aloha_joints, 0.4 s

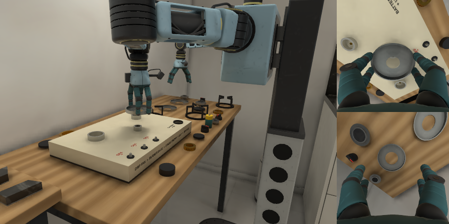R joints 88 67 -94 77 90 -84 -38, 515 -450 144, 0 0 -100, 67 74 0, 112, tips 19 -66 131, 19 66 131, -19 66 131, -19 -66 131. L joints 94 66 -103 130 85 -82 23, 371 220 142, 0 0 -100, -76 65 0, 81, tips 19 49 131, 19 -48 132, -19 -50 131, -19 49 132. Torso joints 716. Base. Camera -81 898 361, 43 -86 -28, -89 -45 3
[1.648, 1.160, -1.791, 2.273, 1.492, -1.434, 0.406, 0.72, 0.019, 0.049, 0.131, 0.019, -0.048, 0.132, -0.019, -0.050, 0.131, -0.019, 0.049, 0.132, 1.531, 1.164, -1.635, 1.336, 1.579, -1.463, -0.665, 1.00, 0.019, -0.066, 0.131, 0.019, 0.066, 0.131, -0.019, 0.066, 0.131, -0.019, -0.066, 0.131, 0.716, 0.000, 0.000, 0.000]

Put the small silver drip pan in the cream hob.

[1.647, 1.154, -1.791, 2.262, 1.494, -1.434, 0.401, 0.59, 0.019, 0.031, 0.131, 0.020, -0.019, 0.130, -0.018, -0.019, 0.129, -0.018, 0.018, 0.130, 1.529, 1.154, -1.635, 1.323, 1.581, -1.461, -0.670, 1.00, 0.019, -0.066, 0.131, 0.019, 0.066, 0.131, -0.019, 0.066, 0.131, -0.019, -0.066, 0.131, 0.716, -0.001, 0.000, -0.003]
